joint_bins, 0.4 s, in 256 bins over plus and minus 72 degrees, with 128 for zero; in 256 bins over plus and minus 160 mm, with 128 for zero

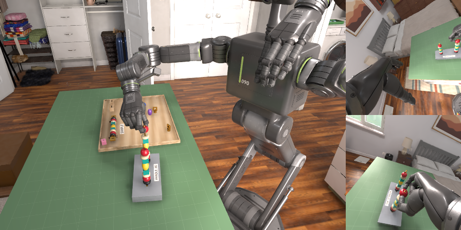R joints 81 49 -75 95 103 -50 -3, 513 -113 169, -10 33 -94, 69 71 17, 11, tips 18 28 107, 18 64 109, 6 45 64, -10 42 58, -22 41 52. L joints 132 54 -76 112 98 -105 60, 363 218 439, 0 0 -100, -100 0 0, 96, tips 15 12 123, 21 -106 124, 4 -106 125, -13 -107 122, -28 -104 102. Torso joints 314. Base. Camera 887 484 643, -55 -66 -51, -77 64 0

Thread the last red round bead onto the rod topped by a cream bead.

127 128 128 128 128 129 127 21 128 128 128 127 130 129 128 128 128 128 128 128 128 128 128 128 128 128 128 128 128 128 255 128 128 128 128 128 128 128 128 128 128 128 128 128 128 128 128 128 128 128
